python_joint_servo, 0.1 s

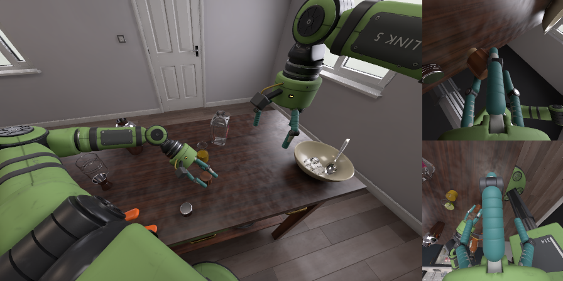R joints 121 2 -96 67 -59 98 -115, 466 42 305, 0 0 -100, 0 -100 0, 102. L joints 9 90 -25 128 124 -44 88, 362 195 105, 16 -75 -64, 91 -14 38, 50. Torso joints 789. Camera 122 43 545, 63 38 -67, 51 -86 0
right.servo_j([2.120, 0.039, -1.680, 1.176, -1.031, 1.705, -1.998])
right.gripper.move(0.102)
left.servo_j([0.156, 1.564, -0.437, 2.228, 2.161, -0.770, 1.528])
left.gripper.move(0.050)
torso.move(0.789)

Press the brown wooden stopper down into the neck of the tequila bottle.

right.servo_j([2.119, 0.037, -1.680, 1.173, -1.032, 1.705, -2.000])
left.servo_j([0.236, 1.565, -0.355, 2.154, 2.172, -0.837, 1.677])
left.gripper.move(0.041)
